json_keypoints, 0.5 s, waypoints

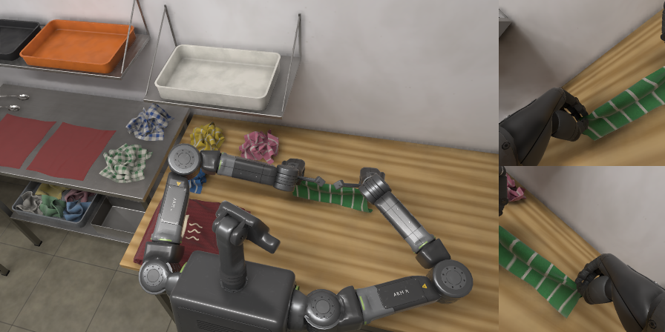R 575 -286 91, 12 1 -99, 99 8 12, 0, tips 16 48 121, 22 56 125, 3 55 125, -12 51 121, -28 53 109. L 567 -64 91, 12 0 -99, -99 -3 -12, 0, tips 17 -43 122, 22 -57 125, 4 -58 124, -12 -54 122, -27 -56 110. Base. Camera -302 -254 1293, 58 24 -78, 27 -96 -10
{"right": {"points": [560.3, -287.5, 209.9, 564.8, -287.0, 89.5, 584.6, -285.4, 91.9], "thumb": [15.8, 48.4, 120.8], "index": [22.0, 55.7, 124.7], "middle": [3.4, 55.1, 124.7], "ring": [-12.4, 51.0, 121.5], "little": [-27.8, 52.9, 109.4]}, "left": {"points": [552.1, -64.2, 209.9, 556.9, -64.7, 89.6, 576.8, -64.1, 92.1], "thumb": [16.6, -42.6, 121.8], "index": [21.5, -56.8, 124.8], "middle": [3.6, -57.6, 124.2], "ring": [-12.4, -53.7, 121.8], "little": [-27.3, -55.7, 109.5]}, "base": [0.0, 0.0, 0.000]}

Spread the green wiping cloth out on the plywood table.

{"right": {"points": [501.4, -288.9, 162.8, 514.3, -287.4, 43.1, 533.9, -285.6, 46.9], "thumb": [17.2, 58.2, 116.4], "index": [20.7, 46.4, 121.0], "middle": [4.1, 50.9, 122.6], "ring": [-12.4, 51.4, 121.5], "little": [-27.7, 53.3, 109.4]}, "left": {"points": [492.7, -64.5, 162.3, 506.1, -65.0, 42.7, 525.7, -64.7, 46.5], "thumb": [16.9, -55.5, 116.4], "index": [20.3, -47.0, 121.5], "middle": [4.1, -54.4, 123.1], "ring": [-12.4, -53.6, 121.8], "little": [-27.3, -55.6, 109.5]}, "base": [0.1, 0.0, 0.000]}
